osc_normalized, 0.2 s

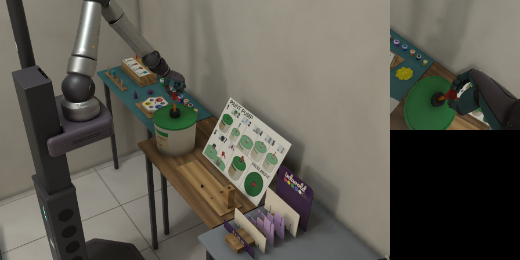R 535 117 294, -1 0 -100, 100 -5 -1, 21, tips 15 28 124, 24 65 126, 5 63 125, -10 43 56, -22 42 51. Base. Camera -455 -1517 1439, 46 68 -58, 83 -56 0

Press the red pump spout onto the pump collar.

[0.001, -0.001, -0.060, 0.000, 0.000, 0.000, 0.86, 0.000, 0.000, 0.000, 0.000, 0.000, 0.000, 0.000, 0.000, 0.000, 0.000, 0.000, 0.000, 0.000, 0.000, 0.000, 0.000, 0.000, 0.000]
